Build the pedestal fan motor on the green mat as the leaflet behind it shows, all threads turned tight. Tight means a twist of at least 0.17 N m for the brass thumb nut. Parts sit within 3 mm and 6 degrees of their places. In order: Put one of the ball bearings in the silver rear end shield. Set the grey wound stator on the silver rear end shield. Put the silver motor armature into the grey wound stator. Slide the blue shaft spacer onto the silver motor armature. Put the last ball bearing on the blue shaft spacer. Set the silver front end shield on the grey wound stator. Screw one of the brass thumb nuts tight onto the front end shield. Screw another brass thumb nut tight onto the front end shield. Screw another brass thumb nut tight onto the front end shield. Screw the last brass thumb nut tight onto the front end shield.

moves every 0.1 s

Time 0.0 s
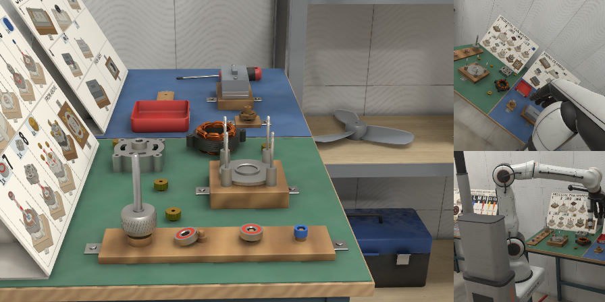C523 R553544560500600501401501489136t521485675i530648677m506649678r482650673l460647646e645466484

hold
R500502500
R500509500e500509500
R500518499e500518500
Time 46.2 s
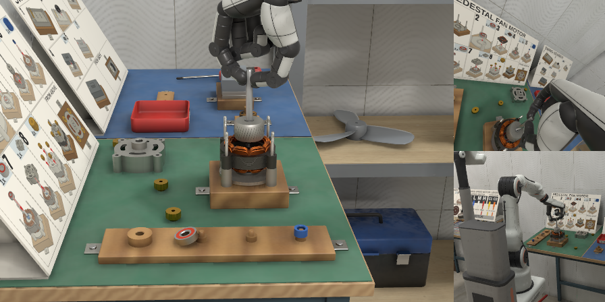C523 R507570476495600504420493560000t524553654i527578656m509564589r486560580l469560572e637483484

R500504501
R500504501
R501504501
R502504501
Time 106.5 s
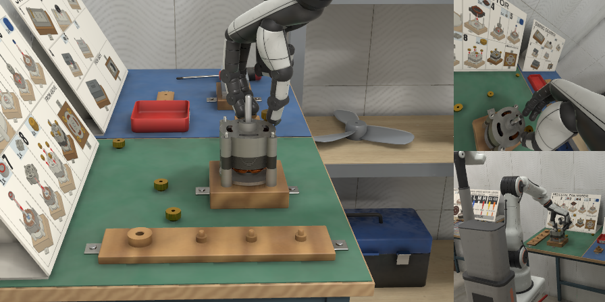C523 R510581483501600500435501576029t514540676i533591678m509591678r486557594l470555584e631483483

R512498481t512525494
R513497487t514519495
R511499497t508508497i500490497
R511500503t497487504i500485496m500496499
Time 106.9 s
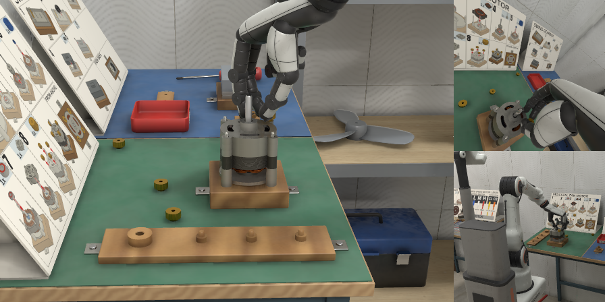C523 R514581480500600501436499577015t529562671i535602680m509594679r486557594l470555584e634483483

R513500505t494481505i499482496m499495499
R513499505t493481505i498481496m499495499
R512500505t497491502i498481496
R511499506i498486496m500499500
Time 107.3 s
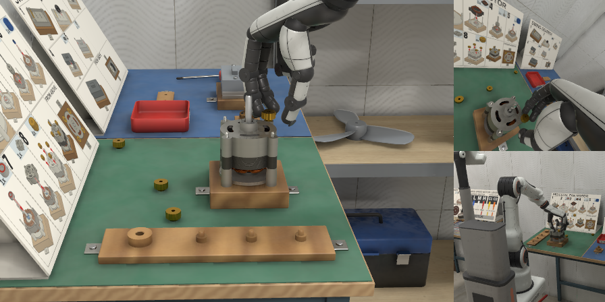C523 R518581483499600500436499577029t522542677i536595679m508589678r486557594l470555584e639483485

R510500509i497484495m500501500
R498500515i496483495
R485499518
R483499510
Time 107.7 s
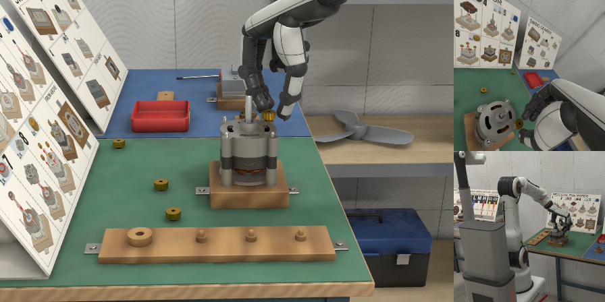C523 R515581489500600500436500577022t521541677i532579674m508590678r486557594l470555584e638483485

R489499500i501507502
R492499494i501511504
R492500493t505504499i501511503
R491499492t508507499
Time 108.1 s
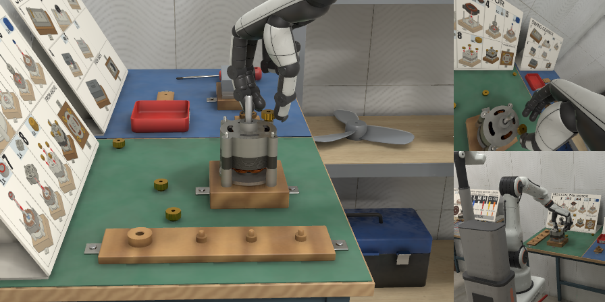C523 R512581487501600500436500576034t515534677i533590678m508590678r486557594l470555584e634483484

R490499492t510510499
R489499493t511513499
R492499493t508514498
R506500486t503512498
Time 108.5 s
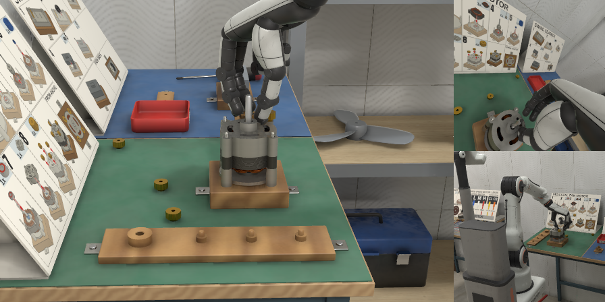C523 R509581483500600500436500577023t526546676i533591678m508590678r486557594l470555584e630483483

R518500480t499502499
R518499488t496496500
R513499500t495494501
R512501507m500494498
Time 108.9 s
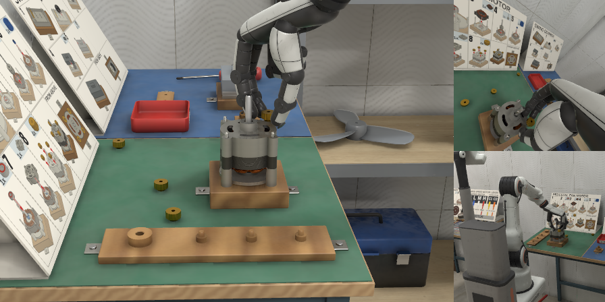C523 R515581479499600501435499576029t522543676i533591678m509597680r486557594l470555584e635483483

R512500508m500492498
R511500508m500491497
R511500508i500498500m500492497
R511500508m500495498
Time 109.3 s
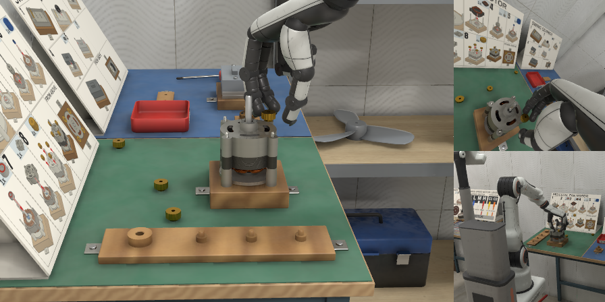C523 R518580483499600500435499576029t521542677i535597679m509588677r486557594l470555584e639483485

R509501509i499493499m500501501
R496500515i498490498m500503501
R483500520i498490498
R482500512i499497499
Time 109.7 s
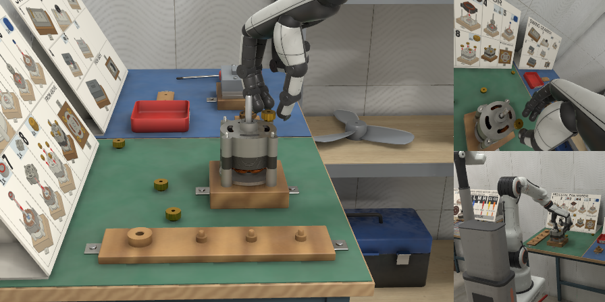C523 R515581489500600500436500577026t521541677i533587677m509590677r486557594l470555584e638483485

R489499500i500502500
R492498494i501503501
R491499493t506504500
R490499492t509505500
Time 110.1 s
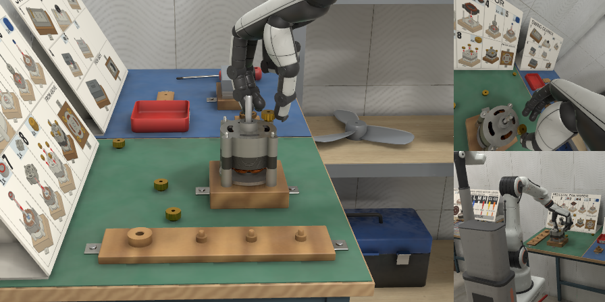C523 R512581487501600500436500576034t514535677i534590678m509590677r486557594l470555584e634483484

R490499492t511508499
R490499493t512512499
R492499493t509514498
R503498485t510515498
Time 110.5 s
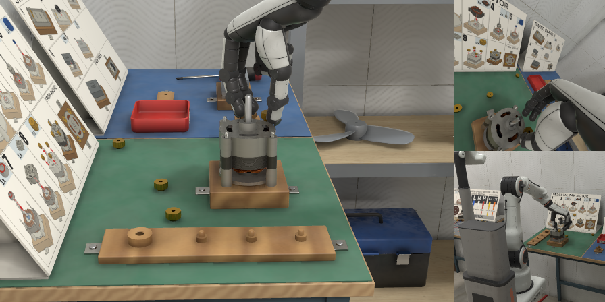C523 R510581484501600500435500576034t515535678i534590678m509590677r486557594l470555584e631483483

R513498479t513516497
R515498485t515512497
R513501498t501500499
R511501506t495493502
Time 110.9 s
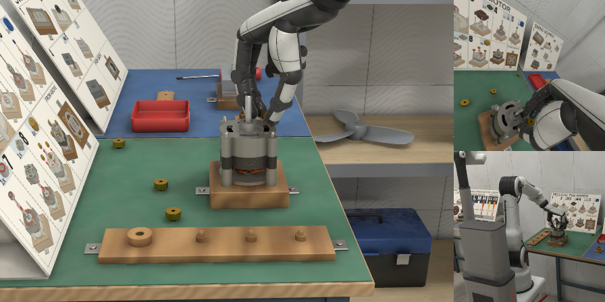C523 R515580479499600501435499576023t527549675i534591678m510597679r486557594l470555584e635483483

R512501508t493492502m499492498
R512501508m499491498
R511500507m499491498
R511500508t499499500m500495499
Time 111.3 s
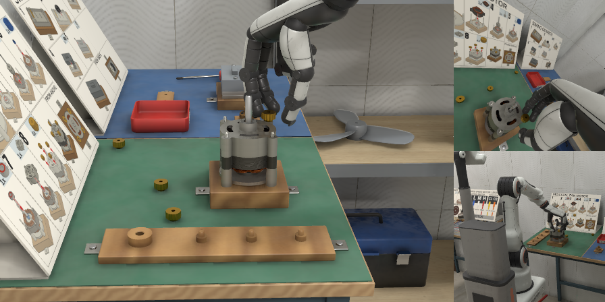C523 R518580482499600500435499576028t522543676i536597680m508588677r486557594l470555584e639483485

R510500510i498493498m500501500
R497500516i497491497
R484500520i498491497m500504501
R482500512i499497499
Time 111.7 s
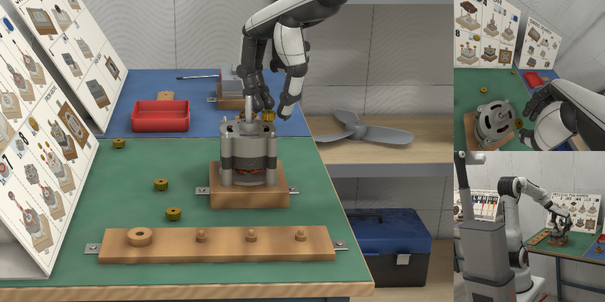C523 R515581489500600500436500577026t521542677i533588677m509590678r486557594l470555584e638483485

R489499500i501501501
R492498494i501502501
R492499493t505504500i501502501
R493499495t508505500
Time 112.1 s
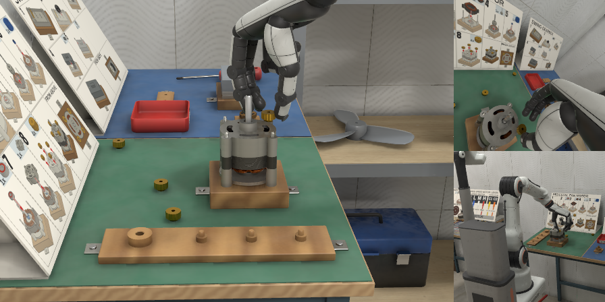C523 R513581487501600500436500576033t513537677i534590678m509591678r486557594l470555584e634483484

R496499497t511507500
Rt513509499
Rt515511499
Rt515513498
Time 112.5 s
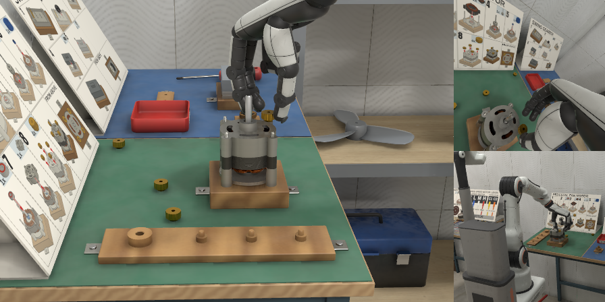C523 R513581487501600500435500576035t517535678i534591678m509591678r486557594l470555584e634483484

Rt515514498
Rt513516497
Rt511518496
R494498499t508520495
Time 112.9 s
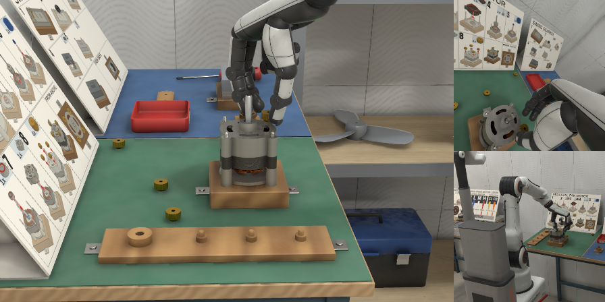C523 R512581486501600500435500576035t526535678i534591678m509591678r486557594l470555584e634483484

R491498497t505521495
R489498495t505522495
R489498494t507523495
R498498488t510524494
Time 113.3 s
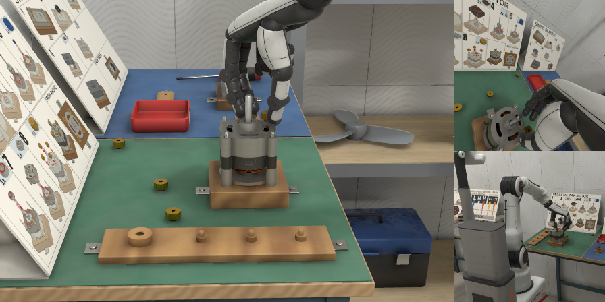C523 R510581484501600500435501576032t516537677i534591678m509591678r486557594l470555584e631483483

R510498480t514524494
R513497484t516520495
R511498494t510508498i499491498
R511500502t495489503i499486497m500498499
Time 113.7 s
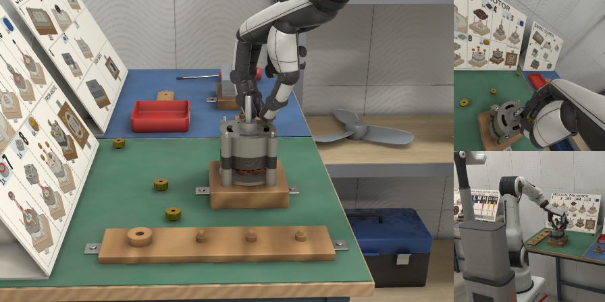C523 R514581479500600501436499576013t530559672i534591678m509597680r486557594l470555584e634483483

R511500506t492484504i500498499m500494498
R512500507t492486504m500492498
R512500508i500501501m500492498
R512500508t498497501m500494498
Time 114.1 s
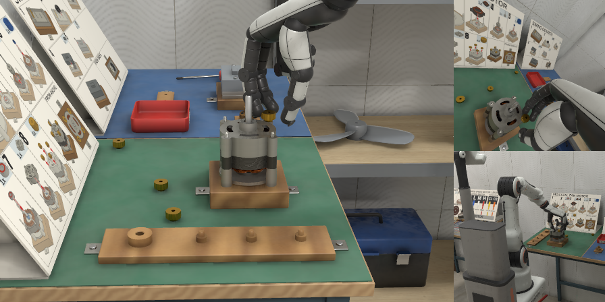C523 R518580482499600500435500576029t522543677i536597679m509589678r486557594l470555584e639483485

R511500509i498495499m500499499
R500500514i497491498m500502500
R485499520i497491498m500503501
R482500514i499496499
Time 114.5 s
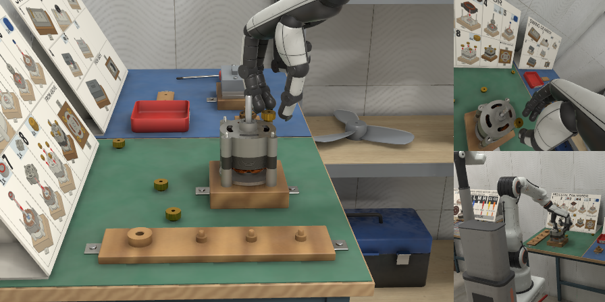C523 R516581489500600500436500577026t521542677i533589678m509590678r486557594l470555584e638483485

R487499502i501501500
R492499494
R492499493t505504499
R493499494t509504499
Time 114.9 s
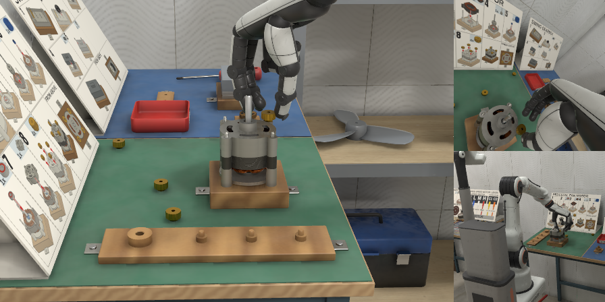C523 R513581487501600500436500576032t512537677i534590678m509591678r486557594l470555584e634483484

Rt513506500
Rt514509499
Rt515511499
R498499499t513509499i500499500m500499500
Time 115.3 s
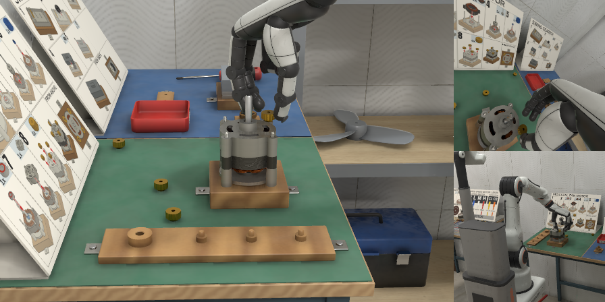C523 R513581487501600500435500576034t515535677i534590678m509591678r486557594l470555584e634483484

R502499494t508510499r500500499
R506498489500499501500t507514498i499497499m500497499r500501496l501501497
R505498490500488501500t505515497i499496499m500496498r500500496l501501496
R503499496500473500500r500500496
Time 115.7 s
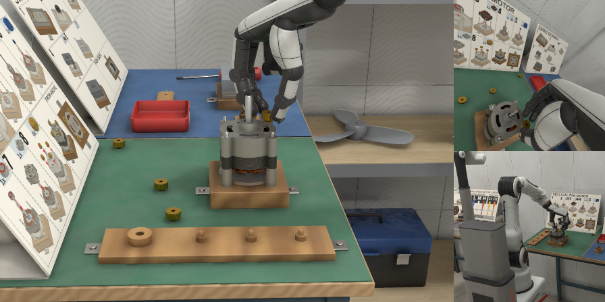C523 R514581483500600500426500567019t522546676i533587677m509587676r486557590l470556581e637483484

R502499500500468500500t501507498r500500496l501501496
R501499501499469500500t500505499m500499500r500500496
R501499501499473500500r500501496l500501497
R501498502499476501500t498496501i501504501m500503502r500500507l500499506
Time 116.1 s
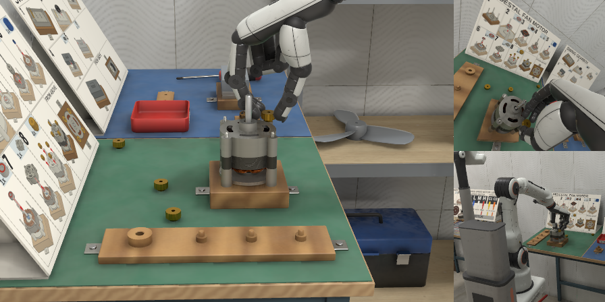C523 R514581483502600501404501528017t523547675i533586677m509586676r486557586l470557577e644482486

R501499502499479502500t497495501m500504502
R500499501499480501500t497495502
R501499500499483502500t499498501l500499502
R502499500499488505500
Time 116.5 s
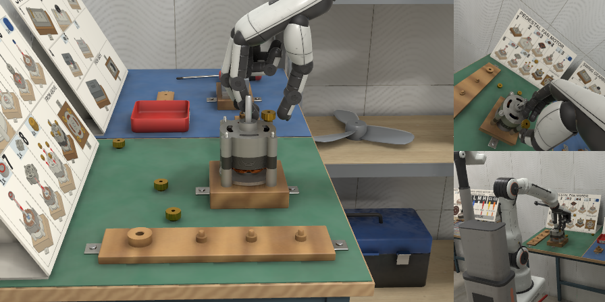C523 R514581484499600501400499502026t520542677i534589678m509589678r486557594l470556585e646482486

R503500500499492508500t501501499
R504501500499494509500
R503501501499496508500
hold
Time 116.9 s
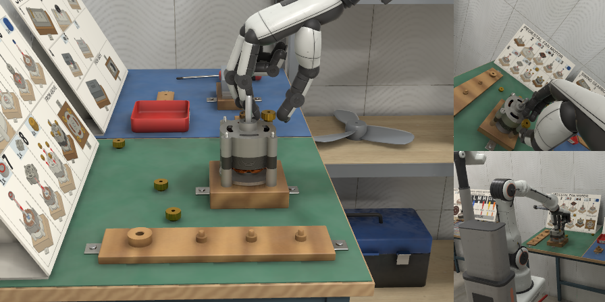C523 R515581484488599500401488494025t521543676i534589678m509589678r486557594l470555585e651483486

hold
R501500500500500500500
hold
Rt500503500i500496500m500496500
Rt500504500m500495500
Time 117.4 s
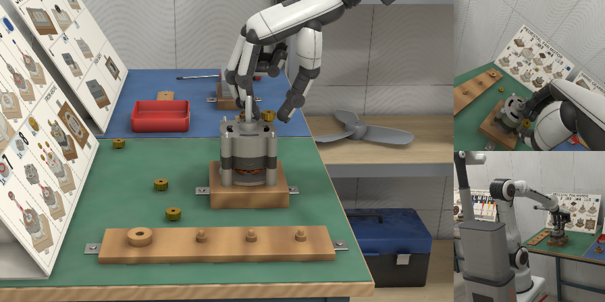C523 R515581484487599500401487494024t521544676i534589678m509589678r486557594l470555585e651483485

Ri500496500m500495500
R500499501t500500501i500496500m500495500
Rt500498500i500496500m500495500
Ri500495500m500495500
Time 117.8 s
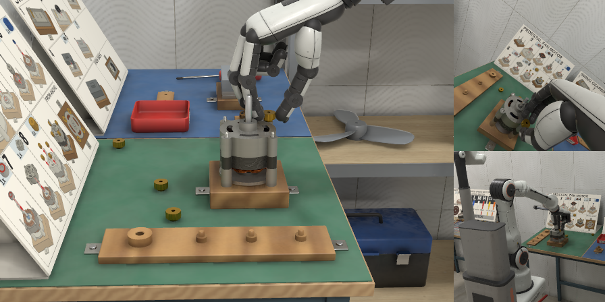C523 R515581484487599500401487494016t521545677i534583678m509582678r486557594l470555585e651483485

Ri500495500m500499500
Ri500495500
R501500500t501508499i499497499m500496498r500500499l500500499
Rt501516496i498494497m499492496r500500496l501500496
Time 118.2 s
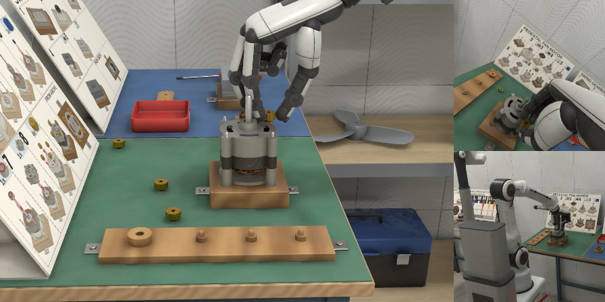C523 R514581484487599500401487494014t521545676i534580679m509581678r486557594l470555585e651483485

R501500500500502500500t502520494i498492496m499490495
R501500500500506500500t502520494i498491496m499490495r500500496l501501496
R501499499500510500500t502521493i498489496m500489496r499500496l501501496
R501499499500512500500t502523492i497487495m500489495r499500496
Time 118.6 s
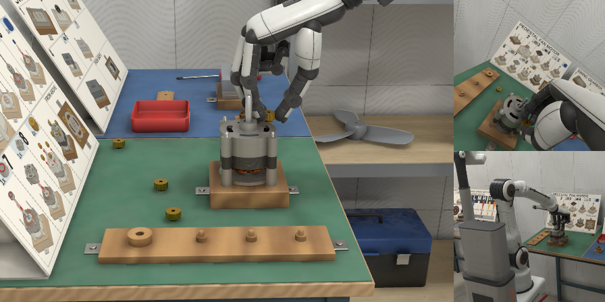C523 R515581484488599500401488502010t521548676i534580678m508579677r486557589l470556579e652483486

R500499499500513500500t503526491i497486495m500487494r500501496l500501497
R500499499500514500500m499486493r500501496l500501497
R500499500501515500500r500501496l500501497
R500499500501517500500r500501496l500501497
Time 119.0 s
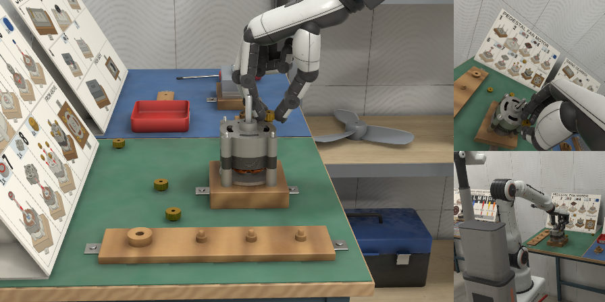C523 R515581483488599503403488523009t519549676i534579677m509579678r486558584l470557575e652483487

R500499500500518500500
R500499500500517500500t507525491i497488495r499502498l500501498
R500499500501517499500
R500499500501518499500
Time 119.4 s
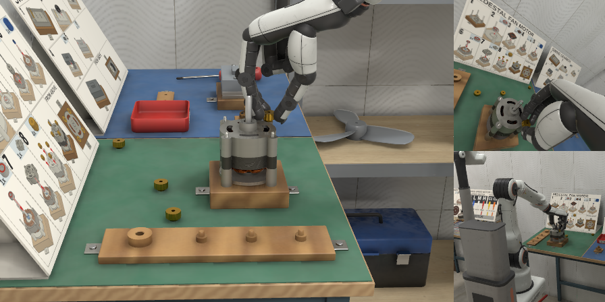C523 R515581483490599506413488547008t518549675i534578677m509580678r486559581l469559573e647482487

R500499500500518500500t508525491r500502499l500501499
R500499501500518500500
R500499501500518500500
R500499500501518500500t509526491
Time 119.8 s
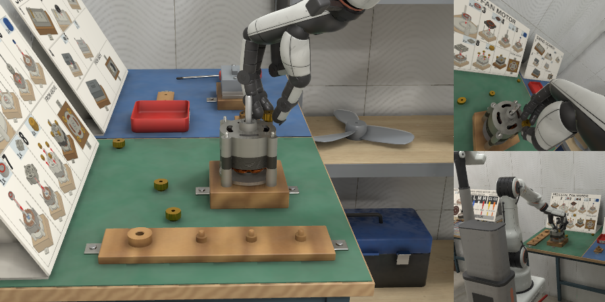C523 R515581483491599508429488569008t518549675i534578677m509579678r486561580l469560572e640482485

R500499500500517499500
R500499501500517499500
R500499501500512499500t510525491m499485493
hold
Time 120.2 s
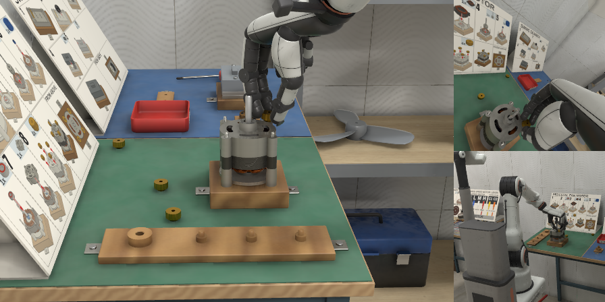C523 R514581483494599510447488584008t518549675i534578677m508580678r486561580l469560572e632483482

R501499501500501500500
Rt511526491
hold
hold
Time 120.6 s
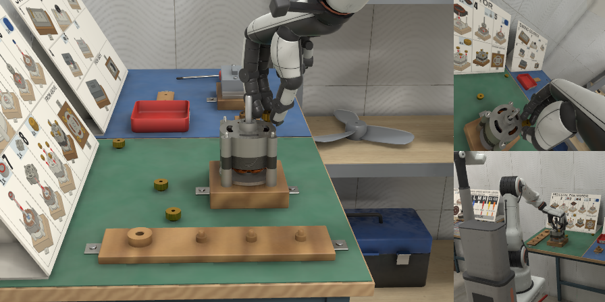C523 R514581483494599511447488584008t518549676i534578677m508580678r486561580l469560572e632483482

R501498501t507516495i498493497m500491495
R500498502499500499500t501503499i500499499m500498499
R500497503494500496500t499499500i500501500m500501500
R499496504490498494500t500499500i500502500m500501500
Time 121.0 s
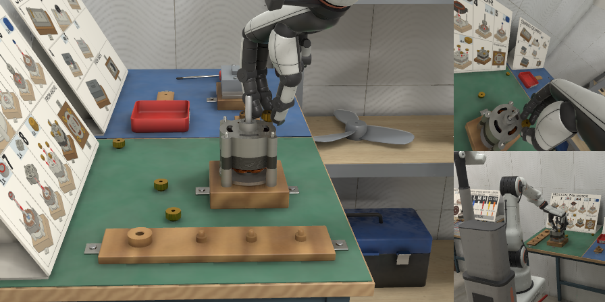C523 R514581483498600505446495584012t518547676i535579677m508581678r486561580l469560572e632483482

R499497504493482495500t500499500i500502500m500502500
R500498502497466498500t500498500i500502500m500502500
R501498501499463500500t501496500i500507501m500508500r500498503l501498503
R502499500499466501500t502495500i499508501r500496505l500498505
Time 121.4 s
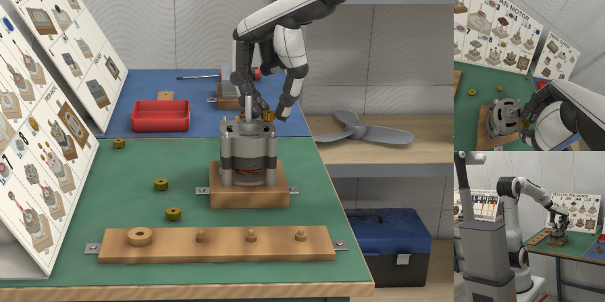C523 R514581484502600500415501553021t518543676i535584678m508586678r486560581l469558574e640482485

R501499500499469501500t503497501r500497509l501497508
R501499501499474501500t502501500r500500506l501498507
R500499501499478501500t501503500r500500504l501500504
R501499500499480501500i500501500r500500503l501500502
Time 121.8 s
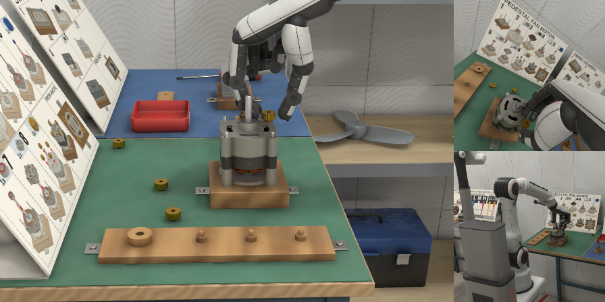C523 R514581483502600501401502517024t521543676i534589678m508589678r486558589l469556581e645482486

R501499500499481501500r500500503l500500503
R501499501499485504500m501500500r500500503
R501500501499491507500r500500503l500500502
R503500501499494509500l501499501
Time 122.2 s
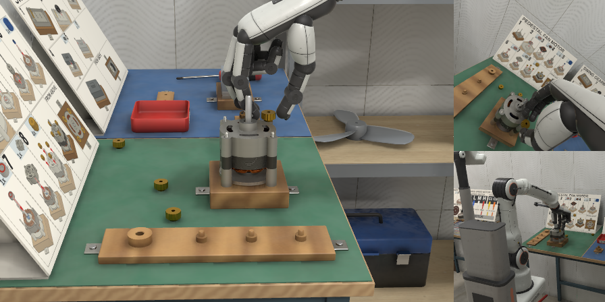C523 R514581484495600500400495498024t521544676i534589678m509589678r486558593l469556584e647482486

R503501501499495509500
R502501501500497506500
hold
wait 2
Rt500503500i500496500m500495500
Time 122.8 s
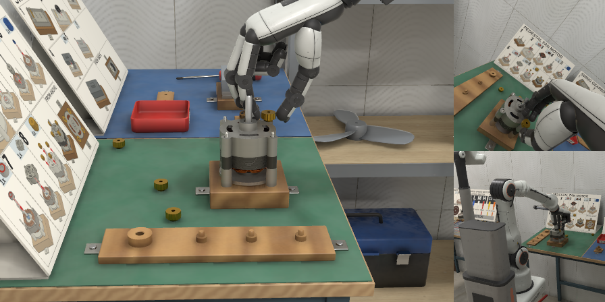C523 R515581484488599500401488494024t521544676i534589678m509589678r486557594l470555585e651483485

Rt500504500i500495500
Ri500495500m500494500
Rt500499500i500495500m500494500
Ri500495500m500494500
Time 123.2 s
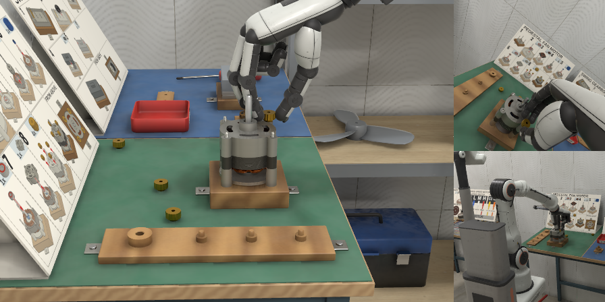C523 R515581484488599500401488494016t521546677i534584678m509583678r486557594l470555585e651483485

Ri500495500m500499500
Ri499494500
Rt501503499i499498499m499496498
Rt501513497i498494498m499491497r500500497l500501497
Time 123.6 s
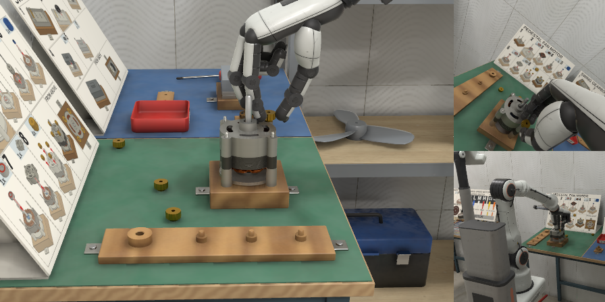C523 R514581484488599500401488494014t521545676i534580679m509581678r486557594l470555585e651483486

Rt502520494i498491496m499488495r500500496l501500496
R502499501500502500500t502523493i498488495m499488495r500500496l501501496
R501499501500506500500t502519494i498490496m499490495r500500496l501501496
R501499500500510500500t502519494i497489496r500500496l501501496
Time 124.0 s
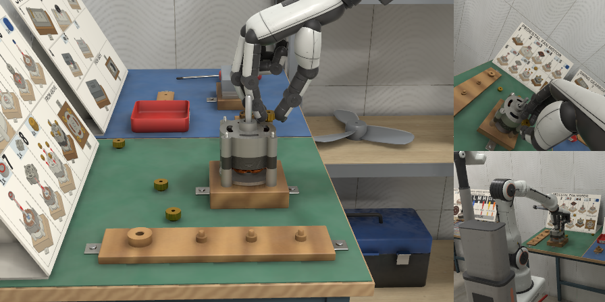C523 R515581484488599500401488498009t521549676i534579678m508579678r486557589l470556580e651483486

R501499500500513500500t502522492i497488495m500489494r500501496
R501499500500513500500t503524492i497486495m500487494r500501496l500501497
R501499500500514500500t504525491i497486494m500486493r499501496l500501497
R500499500500516500500m499485493r499501496l500501497
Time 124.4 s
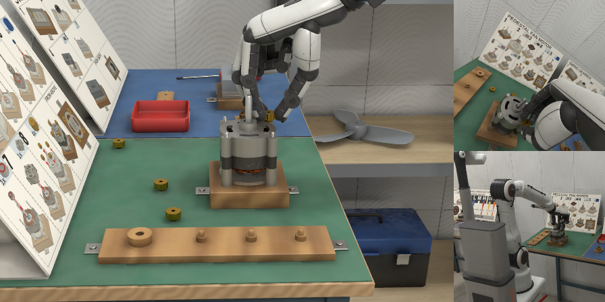C523 R515581483488599502402488518008t519549675i534579678m509580678r486558584l470558575e652483486

R500499500500517500500t506525491r499501497l500501497
R501499500501517500500t507523492i497489496m499485493r500502497l500501498
R501499500501518500500t508517495i497492497m499488494
R500499501500518500500t508518495m499487494r500502498l500501499
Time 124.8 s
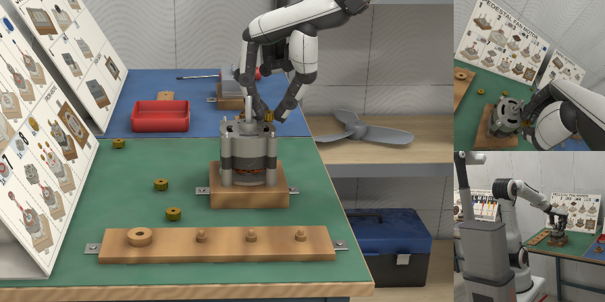C523 R515581483489599505410488542008t517549675i534578677m509581679r486560580l469559573e649483487

R500499501500519500500t508517495r499502499
R500499501500518500500t509519494
R500499501500518499500t510522493i497490496m499485493
R501499501501518499500t510525491i497488495m499484492
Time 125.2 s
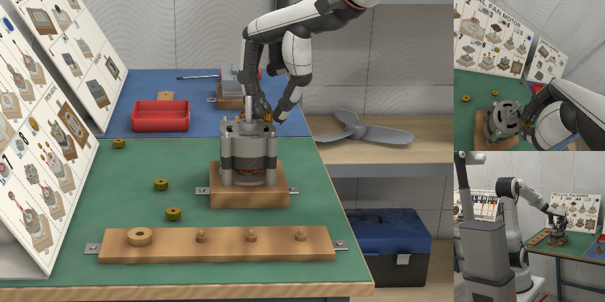C523 R514581483491599507424488564009t517549676i534578677m509580679r485561579l469560572e642482485

R501499501501518499500t511526490m499483491
R501499501500519499500
R501499501500518500500
R501499501500512500500
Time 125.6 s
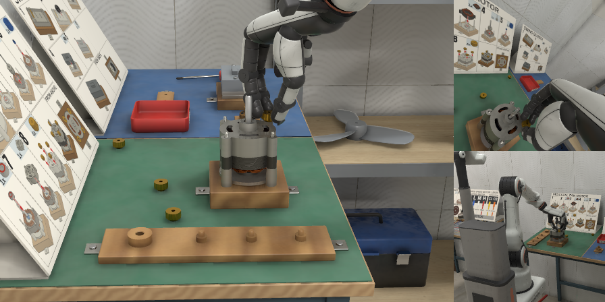C523 R514581483493599510444488582009t517549675i534577677m510580678r485561579l469560572e633483483

Rt513526491
hold
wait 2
R501498501t508515496i498494498m499490495
Rt501501500i500499500m500499500
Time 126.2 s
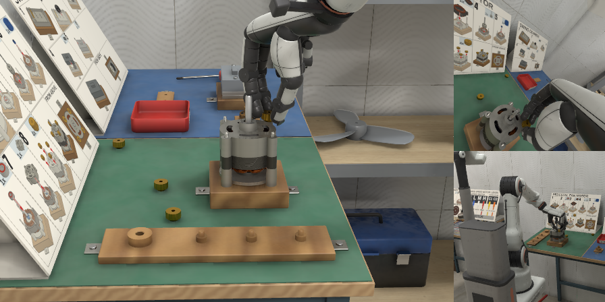C523 R514581483494599511447488584009t516548675i534577677m510581679r485561579l469560572e632483482

R501497501t500499500i500501500m500501500
R501494501t500499500i500502500m500501500
R501480500t501499499i500502499m500502499
R498466498499499499500t501498500i500502500m500502500
